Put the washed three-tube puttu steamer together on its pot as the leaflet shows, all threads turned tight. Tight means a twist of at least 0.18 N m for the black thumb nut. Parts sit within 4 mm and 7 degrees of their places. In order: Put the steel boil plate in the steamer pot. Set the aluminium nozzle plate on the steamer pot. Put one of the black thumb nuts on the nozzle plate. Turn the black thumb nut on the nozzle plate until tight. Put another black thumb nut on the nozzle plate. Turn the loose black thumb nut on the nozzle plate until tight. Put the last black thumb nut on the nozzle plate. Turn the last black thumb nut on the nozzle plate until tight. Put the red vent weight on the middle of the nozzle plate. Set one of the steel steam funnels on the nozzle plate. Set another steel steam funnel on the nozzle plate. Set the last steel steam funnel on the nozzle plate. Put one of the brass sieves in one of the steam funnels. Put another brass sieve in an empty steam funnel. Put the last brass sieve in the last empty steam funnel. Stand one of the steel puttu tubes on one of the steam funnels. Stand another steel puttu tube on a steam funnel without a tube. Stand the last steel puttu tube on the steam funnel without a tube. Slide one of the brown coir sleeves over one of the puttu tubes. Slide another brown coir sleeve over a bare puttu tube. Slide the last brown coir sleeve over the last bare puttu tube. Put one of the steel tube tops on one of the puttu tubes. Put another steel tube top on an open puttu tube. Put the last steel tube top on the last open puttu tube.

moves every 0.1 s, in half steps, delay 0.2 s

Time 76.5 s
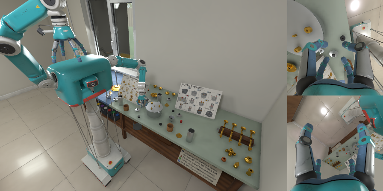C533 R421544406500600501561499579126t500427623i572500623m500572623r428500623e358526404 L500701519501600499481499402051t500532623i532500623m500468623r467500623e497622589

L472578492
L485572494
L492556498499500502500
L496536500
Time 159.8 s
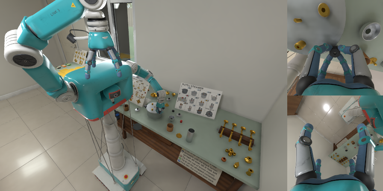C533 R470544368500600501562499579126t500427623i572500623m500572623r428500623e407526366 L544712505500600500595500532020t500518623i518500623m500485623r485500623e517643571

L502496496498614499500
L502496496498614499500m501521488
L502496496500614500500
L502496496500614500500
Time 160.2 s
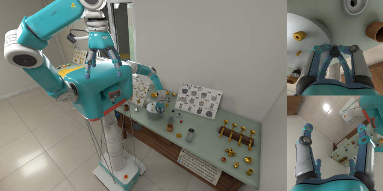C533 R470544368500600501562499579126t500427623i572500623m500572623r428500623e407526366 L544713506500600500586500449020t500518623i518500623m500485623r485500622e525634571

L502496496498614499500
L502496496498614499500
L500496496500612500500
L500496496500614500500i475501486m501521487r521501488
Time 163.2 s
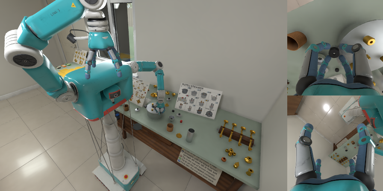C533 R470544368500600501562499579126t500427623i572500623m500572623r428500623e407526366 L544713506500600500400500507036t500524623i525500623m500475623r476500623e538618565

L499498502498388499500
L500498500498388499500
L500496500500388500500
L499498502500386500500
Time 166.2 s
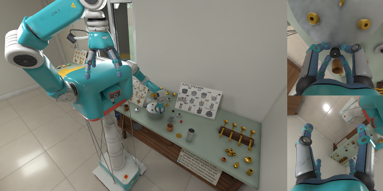C533 R470544368500600501562499579126t500427623i572500623m500572623r428500623e407526366 L544712505500600500526500597031t500522623i522500623m500477623r478500623e506655567

L498498499500508500500t500500499i495500500m500505500r505500500
L498498499500546500500t500501499i500500499m500505500r500500499
L501498498500586500500t500494498i494500497m500505498r506500497
L503498499501606498500t500486495i486500493m500511494r515500493
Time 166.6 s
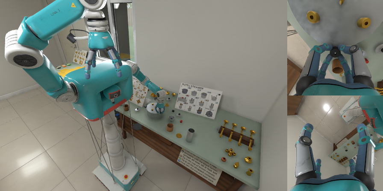C533 R470544368500600501562499579126t500427623i572500623m500572623r428500623e407526366 L544712504500600500528500596024t500520624i519500624m500482623r481500624e507655566

L502498501500610500500t500482492i477500488m500517490r521500489
L500496500500610500500t500482491i475500486m500520488r521500488
L501496498500610500500t500483491
L501496498500610500500
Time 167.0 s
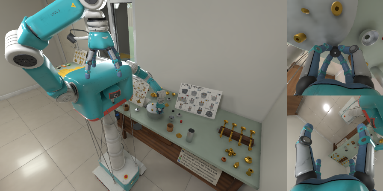C533 R470544368500600501562499579126t500427623i572500623m500572623r428500623e407526366 L544713504500600500585500552020t500518623i518500623m500484622r485500622e515646569

L502496496500610500500i476501487
L502496496500608500500
L502496496498610499500
L502496496498610499500
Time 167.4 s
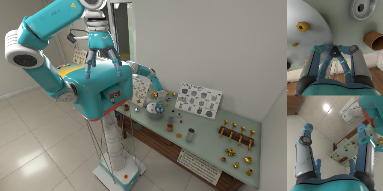C533 R470544368500600501562499579126t500427623i572500623m500572623r428500623e407526366 L544713505500600501596500472019t500517623i518500623m500485622r485500622e523637570

L502496496500610500500
L502496496500610500500
L500496496500606500500
L500496496500582500500
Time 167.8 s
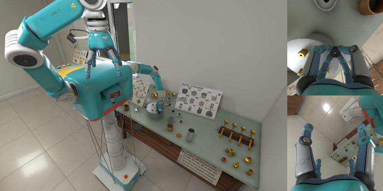C533 R470543368500600501562499579126t500427623i572500623m500572623r428500623e407526366 L544713505500600501544500410019t500517623i517500623m500485622r485500622e529630569

L500496496499552502500
L500496496499526502500
Li477501486m501519488r520501488
Li477501486m501519488r520501488
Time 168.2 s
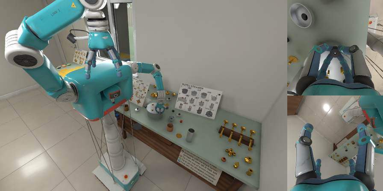C533 R470544368500600501562499579126t500427623i572500623m500572623r428500623e407526366 L544713505500600500484500401019t500517623i517500623m500485622r485500622e533625568

Li477501486m501519488r520501488
Lt500488494i482501491m501515492r516501492
L500496496t500496499i494500498m500505498r506500498
Lt500501500i501500500m500499500r499500500
L501496494t500502500i502500500m500498500r498500500
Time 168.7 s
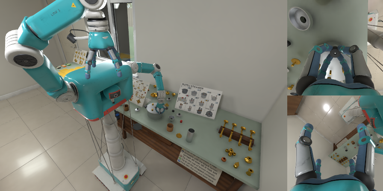C533 R470544368500600501562499579126t500427623i572500623m500572623r428500623e407526366 L544713505499600500480500402020t500518623i518500623m500484622r484500623e533625568

L501496494498492499500t500503500i503500500m500497500r497500500
L502498496498450499500t500504500i504500500m500497500r497500500
L501498498500408500500t500505500i505500500m500494500r494500500
L498498499500388500500i504500500m500494500r494500500
L497498501500386500500m500495500
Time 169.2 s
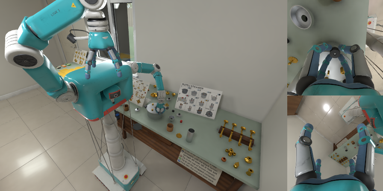C533 R470544367500600501562499579126t500427623i572500623m500572623r428500623e407526366 L545712504500600500496500400028t500521623i521500623m500480623r480500623e532626568

L499498502500386500500t500501500m500498500r498500500
L499498502500384500500i501500500
L499498502500384500500m500501500
L499498502500386500500
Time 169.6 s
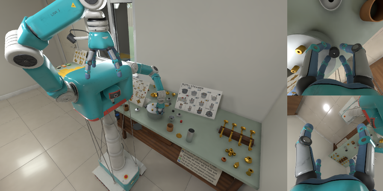C533 R470544368500600501562499579126t500427623i572500623m500572623r428500623e407526366 L545712504500600500572500431037t500525623i524500623m500474623r474500623e527633569

L499498502500386500500
L499498502500386500500
L499498502501386498500
L498500499500386500500
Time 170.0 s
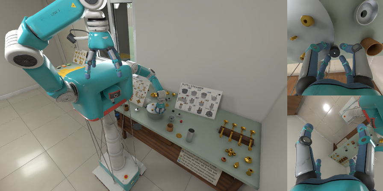C533 R470544368500600501562499579126t500427623i572500623m500572623r428500623e407526366 L544712504500600500599500511037t500525623i525500623m500475623r475500623e520641570

L498498499500386500500
L499498502500390500500
L499498502500416500500
L499498502500448500500
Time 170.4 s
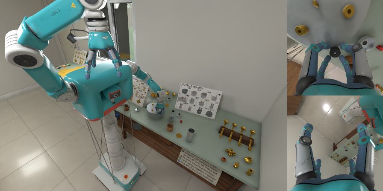C533 R470544368500600501562499579126t500427623i572500623m500572623r428500623e407526366 L544712504500600500555500583037t500525623i525500623m500475623r475500623e511651568

L500498500501474498500
hold
L498498499500500500500
hold
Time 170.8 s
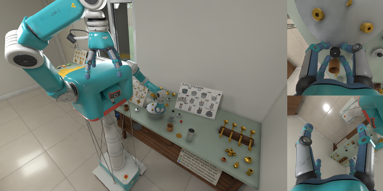C533 R470544368500600501562499579126t500427623i572500623m500572623r428500623e407526366 L545712504500600500513500599037t500525623i525500623m500475623r475500623e505657565

Lt500495500i495500500m500504500r504500500
L500496500t500494500i494500500m500505500r505500500
Lt500494500m500505500r505500500
Lt500494500i494500500m500505500r505500500
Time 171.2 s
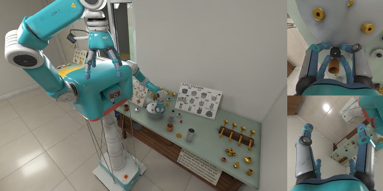C533 R470544368500600501562499579126t500427623i572500623m500572623r428500623e407526366 L544713504500600500513500599033t500522623i523500624m500476623r476500623e505657565

L500498500t500494500i494500500m500505500r505500500
Lt500500499i494500500m500505500r505500500
Li499500499m500506500r505500500
Lt500493497i492500496m500506497r506500497
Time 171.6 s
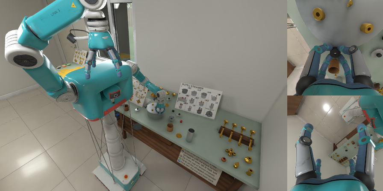C533 R470544368500600501562499579126t500427623i572500623m500572623r428500623e407526366 L544712504500600500513500599023t500518624i518500624m500482624r482500624e505657565

Lt500486494i484500491m500514492r514500492
Lt500481491i476500486m500521487r521500487
Lt500482491i475500486m500522487r522500487
Lr521500488
hold
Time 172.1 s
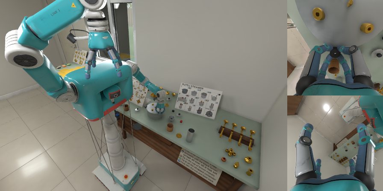C533 R470544368500600501562499579126t500427623i572500623m500572623r428500623e407526366 L544712504500600500513500599020t500516623i517500623m500483623r484500623e505657565

hold
L501496498500508500500
L501496498500544500500
L499496497500582500500
L501496498500602500500
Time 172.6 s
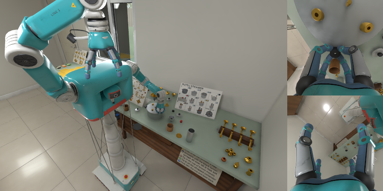C533 R470544368500600501562499579126t500427623i572500623m500572623r428500623e407526366 L544712504500600501520499598019t500516623i516500623m500484623r484500623e506656565

L501496498500606500500
L501496498500604500500
L501496498499604502500
L501494498499606502500
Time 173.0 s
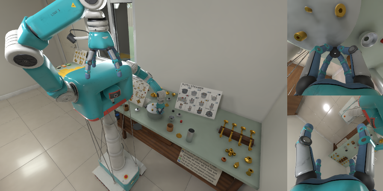C533 R470544368500600501562499579126t500427623i572500623m500572623r428500623e407526366 L544713504500600501582499558019t500516623i517500623m500483623r484500623e514648569

L501496498498602499500
L501496498498578499500
L501494498500550500500
L501494498500526500500
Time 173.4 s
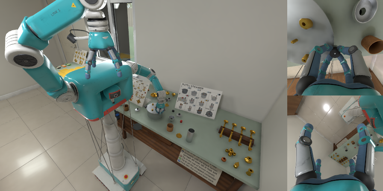C533 R470544368500600501562499579126t500427623i572500623m500572623r428500623e407526366 L544713504500600500599500486019t500516623i517500623m500483623r484500623e522639570

hold
hold
L499494497500546500500
L499496497500588500500
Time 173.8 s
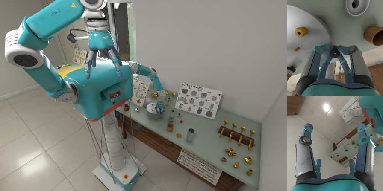C533 R470544368500600501562499579126t500427623i572500623m500572623r428500623e407526366 L544713504500600500595500469019t500516623i517500623m500483623r484500623e524637570

L501496498500572500500
L501494498498536499500
L501494498498514499500i476501486m501522487r521501488
hold
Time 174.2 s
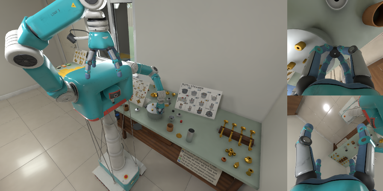C533 R470544368500600501562499579126t500427623i572500623m500572623r428500623e407526366 L544713504500600500571500430019t500516623i516500623m500483623r484500623e527633569

hold
L500494500500548500500
L501494498500590500500
L499494497500572500500
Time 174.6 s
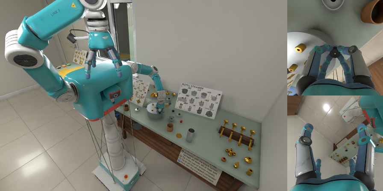C533 R470544368500600501562499579126t500427623i572500623m500572623r428500623e407526366 L544713504500600500565500424019t500516623i516500623m500483623r484500623e528632569

L498494499500536500500i476501486m501522487r521501488
L498494499500514500500i476501486m501522487r521501488
Li476501486m501522487r521501488
Li476501486m501522487r521501488
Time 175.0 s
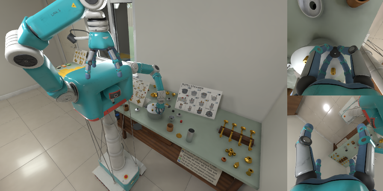C533 R470544368500600501562499579126t500427623i572500623m500572623r428500623e407526366 L544713503500600500525500403019t500516623i516500623m500483623r484500623e531629568

Li476501486m501522487r521501488
L499494502i476501486m501522487r521501488
Li476501486m501522487r521501488
L499496502501502498500i477501486m501522487r521501488
L499496502501534498500i477501486m501522487r521501488
L497494501502580501500i477501486m501522487r521501488
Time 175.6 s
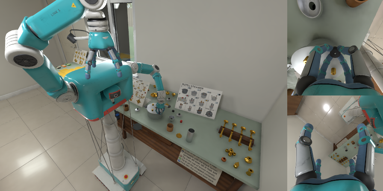C533 R470544367500600501562499579126t500427623i572500623m500572623r428500623e407526366 L544713503500600499525499403019t500516623i516500623m500483623r484500623e531628568

L497494501502578501500i476502486m502522487r521502488
L499494502500546500500i476502486m502522487r521502488
L499494502500520500500i477502486m502522487r521502488
Li477502486m502522487r521502488
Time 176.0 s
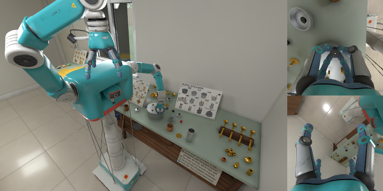C533 R470544367500600501562499579126t500427623i572500623m500572623r428500623e407526366 L544713503500600500480500402019t500516623i516500623m500483623r484500623e533626567

L499496502500502500500i477502486m502522487r521502488
Li477502486m502522487r521502488
Li477502487m502522487r521502488
L499494502500520500500i477502487m502522487r521502488
L500494500501544498500i477502487m502522487r521502488
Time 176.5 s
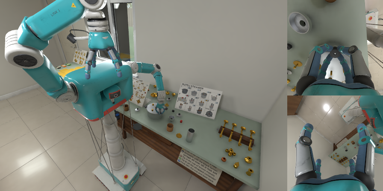C533 R470544367500600501562499579126t500427623i572500623m500572623r428500623e407526366 L544713503500600499475499403019t500516623i516500623m500483623r484500623e534625567

L500494500501544498500i477502486m502522487r521502488
L500494500500526500500i477502486m502522487r521502488
L500494500500512500500i477502487m502522487r521502488
Li477502487m502522487r521502488
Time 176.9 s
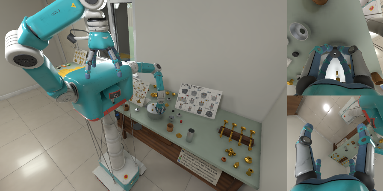C533 R470544367500600501562499579126t500427623i572500623m500572623r428500623e407526366 L544713503500600500452500412019t500516623i516500623m500483623r484500623e535624567

Li477502486m502522486r521502487
Li477502486m502522486r521502487
L500494500500502500500t500484492i477502487m502522487r521502488
L498494499500516500500i477502487m502522487r521502488
L498494499500532500500i477502487m502522487r521502488
L500494500500532500500i477502486m502522487r521502488
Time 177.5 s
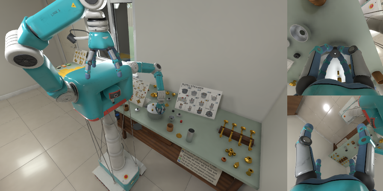C533 R470544368500600501562499579126t500427623i572500623m500572623r428500623e407526366 L544713503500600500450500413019t500516623i516500623m500484623r484500623e535624567

L500494500500520500500i477502486m502522487r521502488
Li477502486m502522487r521502488
L499494502501504498500i477502486m502522487r521502488
Li477502486m502522487r521502488
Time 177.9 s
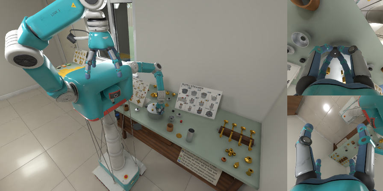C533 R470544368500600501562499579126t500427623i572500623m500572623r428500623e407526366 L544713503500600499435499424019t500516623i516500623m500484623r484500623e536623566

Li477502486m502522487r521502488
Lt500485492i479502488m502520488r519502489
Lt500493497i490501496m501509496r509501496
Lt500501500i501500500m500499500r499500500
Lt500502500i502500500m500498500r498500500
L499496502t500503500i503500500m500497500r498500500
Lt500503500i503500500m500497500r497500500
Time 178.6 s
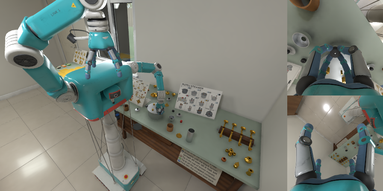C533 R470544367500600501562499579126t500427623i572500623m500572623r428500623e407526366 L544712503500600500435500424021t500517624i517500624m500483623r482500623e536623566

Lt500509499i509500499m500491500r491500500
Lt500512499i513500499m500488500r488500500
Lm500489500
Li507500500
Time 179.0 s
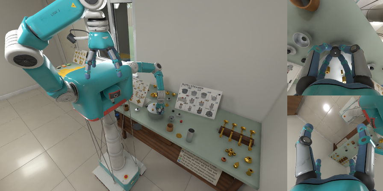C533 R470544368500600501562499579126t500427623i572500623m500572623r428500623e407526366 L544712503500600500434500425030t500522624i521500624m500479623r478500623e536623566

Lr497500500
hold
hold
hold
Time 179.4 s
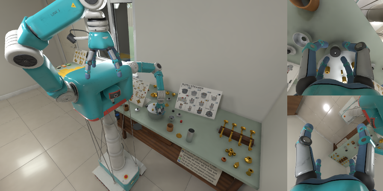C533 R470544368500600501562499579126t500427623i572500623m500572623r428500623e407526366 L544712503500600500434500425051t500532623i532500623m500468623r468500623e536623566

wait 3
L500486500
L500470500
L512462504500498500500
L528462506500496500500
L558478511500486500500
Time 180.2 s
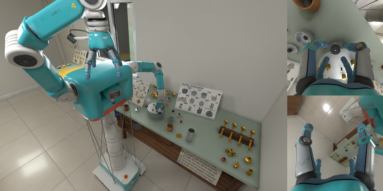C533 R470544368500600501562499579126t500427623i572500623m500572623r428500623e407526366 L545708504500600500434500425051t500532623i532500623m500468623r468500623e536621567

L586498517500474500500
L600516529500462500500
L604526540500452500500
L593528555500448500500
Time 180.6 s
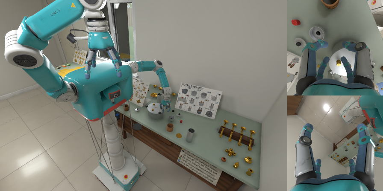C533 R470544367500600501562499579126t500427623i572500623m500572623r428500623e407526366 L559706507500600500446500416051t500532623i532500623m500468623r468500623e538616566

L577528573500448500500
L560530591501452498500
L549532603501458498500
L537538592501470498500
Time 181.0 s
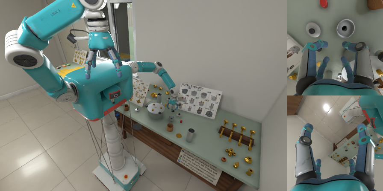C533 R470544367500600501562499579126t500427623i572500623m500572623r428500623e407526366 L579713520499600500482500402051t500532623i532500623m500468623r468500623e538620565

L525544568501484498500
L513540539
L505528516
L502514505
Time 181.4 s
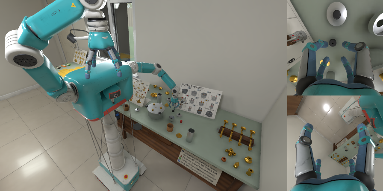C533 R470544368500600501562499579126t500427623i572500623m500572623r428500623e407526366 L586722537500600500501500400051t500532623i532500623m500468623r468500623e536624566

L501504503
hold
hold
L498506499t500499500i499500500m500502500r502500500
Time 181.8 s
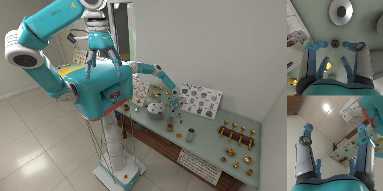C533 R470544368500600501562499579126t500427623i572500623m500572623r428500623e407526366 L587725539500600500501500400051t500532623i532500623m500468623r468500623e535627564

L500516500t500498499i496500499m500504499r504500499
L500526500t500492498i489500497m500511497r512500497
L500532500t500498499i497500499m500503499r503500499
L498536499t500493498i490500497m500510497r510500497
L499534502t500502502i504500502m500496502r495500502
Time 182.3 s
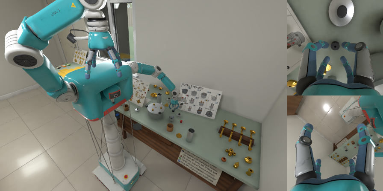C533 R470544368500600501562499579126t500427623i572500623m500572623r428500623e407526366 L587729538500600500501500400044t500529622i528500622m500472622r472500622e535630563

L499520502r495500502
L500506500
hold
hold
